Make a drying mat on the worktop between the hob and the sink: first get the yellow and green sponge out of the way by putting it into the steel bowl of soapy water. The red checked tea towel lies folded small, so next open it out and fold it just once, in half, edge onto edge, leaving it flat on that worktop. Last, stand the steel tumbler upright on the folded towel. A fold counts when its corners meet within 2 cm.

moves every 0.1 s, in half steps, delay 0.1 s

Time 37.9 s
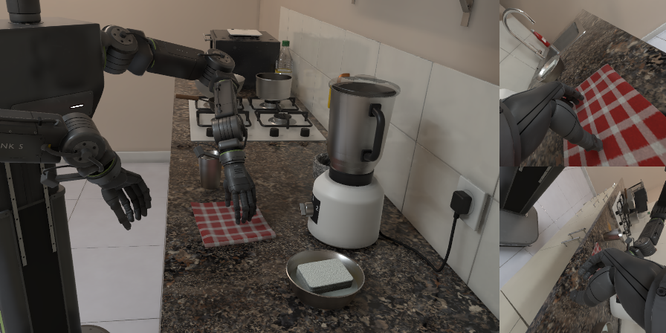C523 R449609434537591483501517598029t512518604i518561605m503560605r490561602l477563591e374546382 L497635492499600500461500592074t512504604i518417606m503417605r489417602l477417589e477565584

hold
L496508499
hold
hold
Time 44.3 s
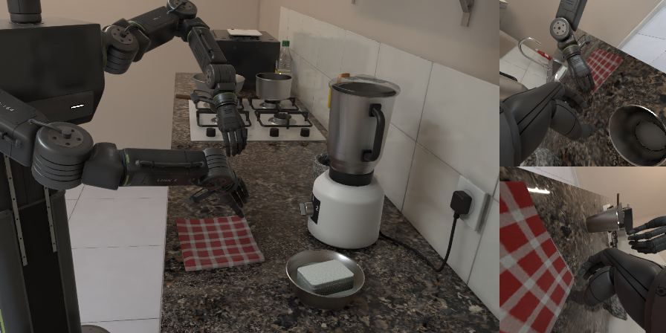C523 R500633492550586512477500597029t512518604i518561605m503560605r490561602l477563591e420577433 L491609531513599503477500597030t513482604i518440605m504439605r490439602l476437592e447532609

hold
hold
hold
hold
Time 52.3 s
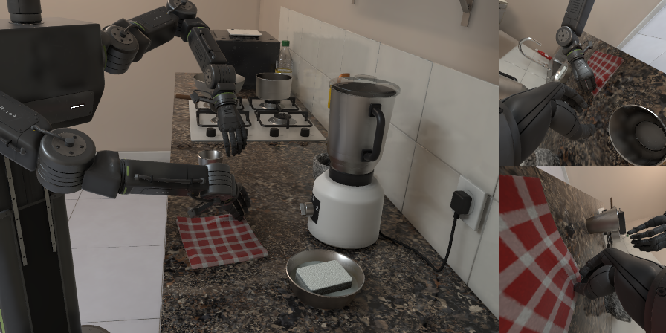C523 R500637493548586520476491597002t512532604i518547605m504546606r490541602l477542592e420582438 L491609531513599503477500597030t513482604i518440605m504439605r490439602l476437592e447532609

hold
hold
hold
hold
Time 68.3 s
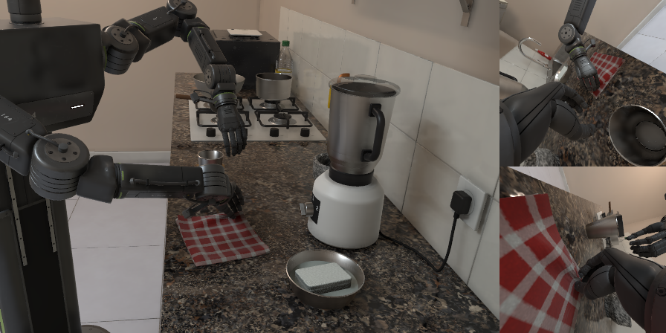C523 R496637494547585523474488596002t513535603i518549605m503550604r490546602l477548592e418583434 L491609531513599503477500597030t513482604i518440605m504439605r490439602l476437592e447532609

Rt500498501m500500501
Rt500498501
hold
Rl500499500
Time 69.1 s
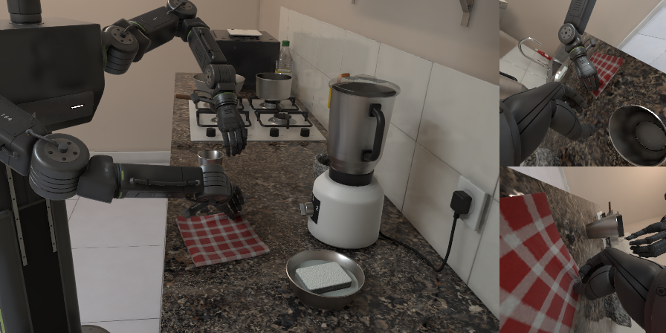C523 R496637494547585523474488596008t513530604i518551605m503551605r490548602l477550592e418583434 L491609531513599503477500597030t513482604i518440605m504439605r490439602l476437592e447532609

Rl501505500
Rr500503500
hold
Rl500501500
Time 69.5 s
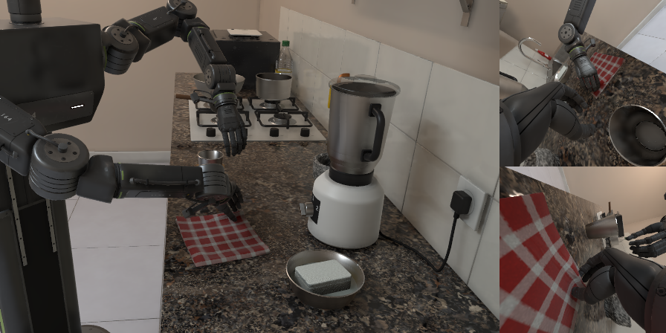C523 R496637494547585523474488596017t513524604i518554606m503555605r490555602l477556592e418583434 L491609531513599503477500597030t513482604i518440605m504439605r490439602l476437592e447532609

hold
hold
hold
hold
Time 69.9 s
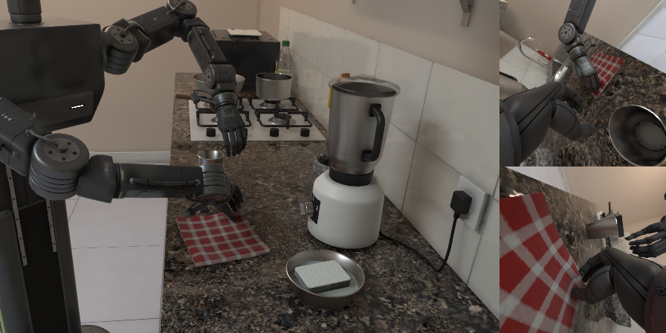C523 R496637494547585523474488596018t513524604i518554606m503555605r490555602l477557592e418583434 L491609531513599503477500597030t513482604i518440605m504439605r490439602l476437592e447532609

hold
hold
hold
hold
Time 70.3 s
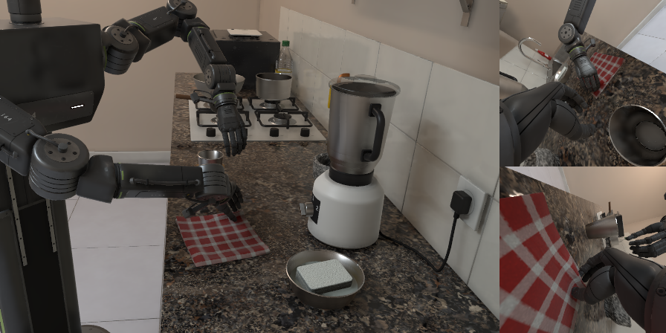C523 R496637494547585523474488596018t513524604i518554606m503555605r490555602l477557592e418583434 L491609531513599503477500597030t513482604i518440605m504439605r490439602l476437592e447532609

hold
hold
R498498500504500503500
R498498500508500503500
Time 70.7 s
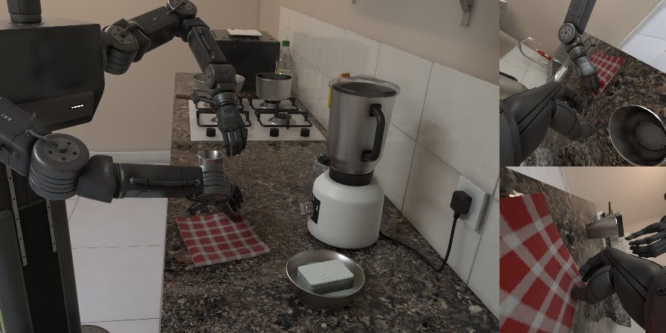C523 R496637494547585523474488596018t513524604i518554606m503555605r490555602l477557592e418583434 L491609531513599503477500597030t513482604i518440605m504439605r490439602l476437592e447532609

hold
R496498499
hold
hold
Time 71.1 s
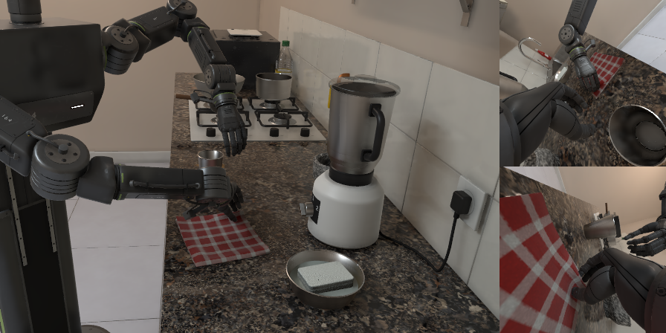C523 R496637494545585526474485595018t513524604i518554606m503555605r490555602l477557592e418584435 L491609531513599503477500597030t513482604i518440605m504439605r490439602l476437592e447532609

hold
hold
hold
hold
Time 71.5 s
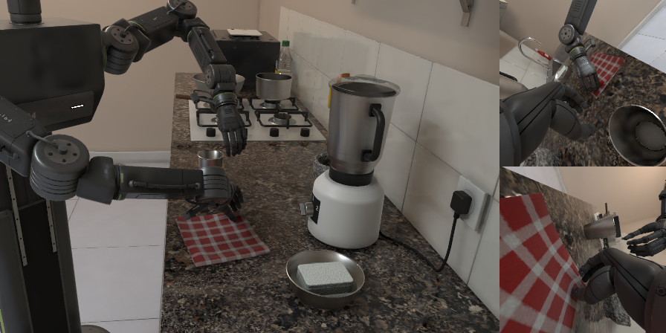C523 R496637494545585526475485595018t513524604i518554606m503555605r490555602l477557592e418584435 L491609531513599503477500597030t513482604i518440605m504439605r490439602l476437592e447532609

hold
hold
hold
hold
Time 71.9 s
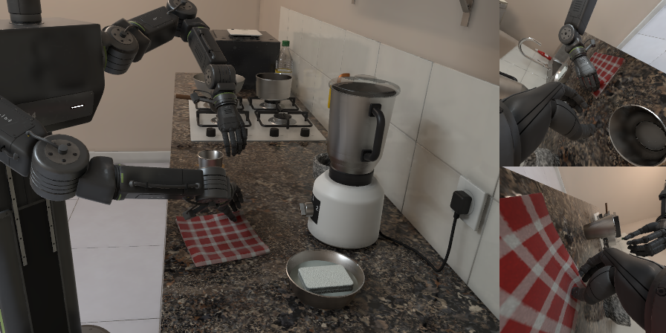C523 R496637494545585526475485595018t513524604i518554606m503555605r490555602l477557592e418584435 L491609531513599503477500597030t513482604i518440605m504439605r490439602l476437592e447532609

hold
hold
R506496501
R512494504
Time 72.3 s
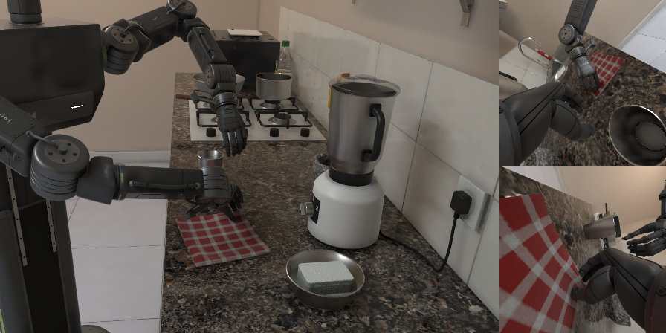C523 R496637494545585526475485595018t513524604i518554606m503555605r490555602l477557592e418584435 L491609531513599503477500597030t513482604i518440605m504439605r490439602l476437592e447532609

hold
hold
R500498500
hold
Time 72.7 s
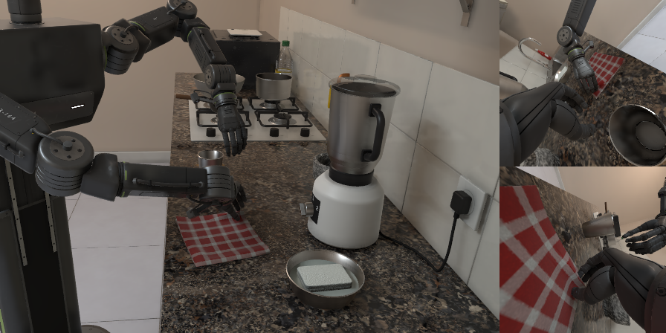C523 R498636494545585526474485595018t513524604i518554606m503555605r490555602l477557592e419583437 L491609531513599503477500597030t513482604i518440605m504439605r490439602l476437592e447532609

hold
hold
Rt500504501i500495500m500495500r500495500l500495500
hold
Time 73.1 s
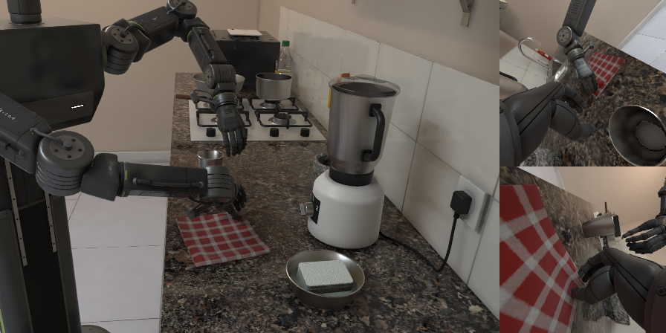C523 R498636494545585526474485595018t513524604i518554606m503555605r490555602l477557592e419583438 L491609531513599503477500597030t513482604i518440605m504439605r490439602l476437592e447532609

Rt500504500
Rt500506498i500495498m500498499r500493500l500493500
Rt500510497i500493498m500497499r500493500l500493500
Rt499500500i500501500m500499500r500501500l500501500
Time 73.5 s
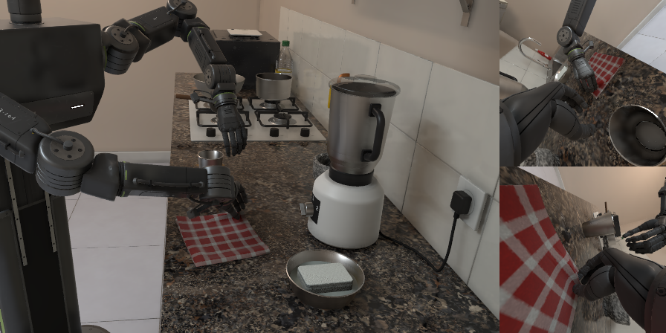C523 R498636494545585526474485595007t513529604i518548605m503550605r490549602l477551592e419583438 L491609531513599503477500597030t513482604i518440605m504439605r490439602l476437592e447532609

Rm500501501
Rt500496501i500504500
Ri500502500r500502500
Rt500499500
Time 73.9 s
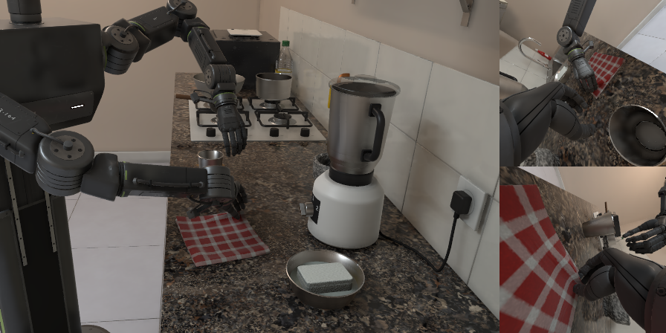C523 R498636494545585526475485595008t512529604i518550605m503550606r490549602l477551592e419583438 L491609531513599503477500597030t513482604i518440605m504439605r490439602l476437592e447532609

hold
Ri500499500
R496492499
R496484497
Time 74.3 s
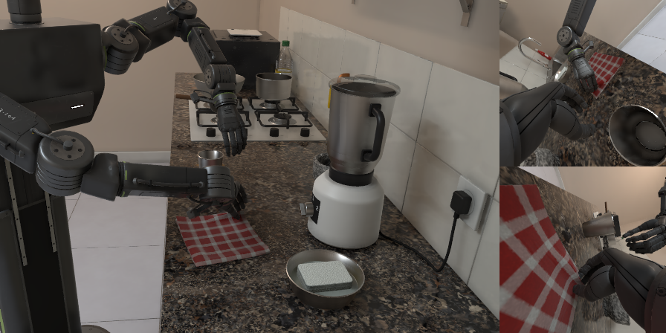C523 R498636494545585526475485595008t512529604i518550605m503550606r490550602l477552592e419583438 L491609531513599503477500597030t513482604i518440605m504439605r490439602l476437592e447532609

R497476496
R497472494
R497472496
R499476494
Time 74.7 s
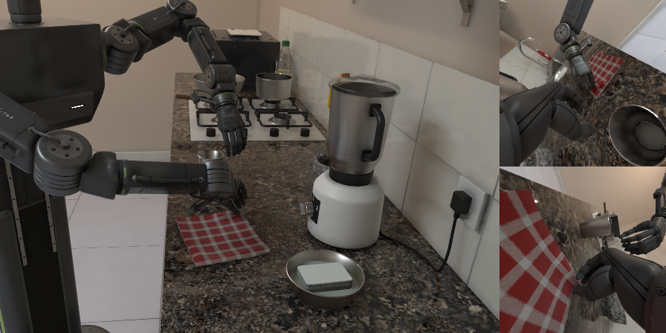C523 R498633493545585526475485596008t512529604i518549605m503550606r490550602l477552592e419582436 L491609531513599503477500597030t513482604i518440605m504439605r490439602l476437592e447532609

R499482496
hold
hold
hold
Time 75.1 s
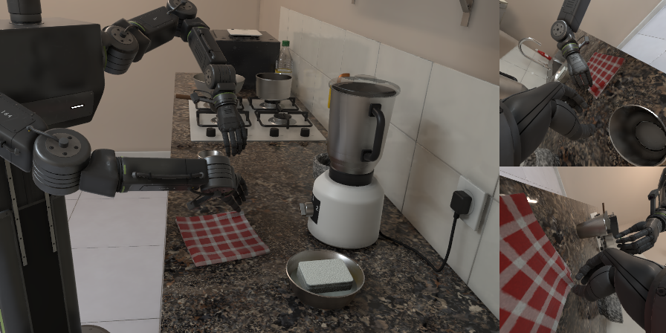C523 R498630493545585526475485596008t512529604i518549605m503550606r490550602l477552592e419580434 L491609531513599503477500597030t513482604i518440605m504439605r490439602l476437592e447532609

hold
hold
hold
hold
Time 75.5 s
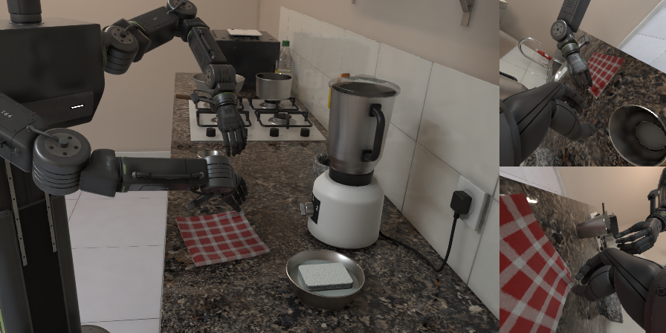C523 R498630493545585526475485595008t512529604i518549605m503550606r490550602l477552592e419580434 L491609531513599503477500597030t513482604i518440605m504439605r490439602l476437592e447532609

hold
hold
hold
hold
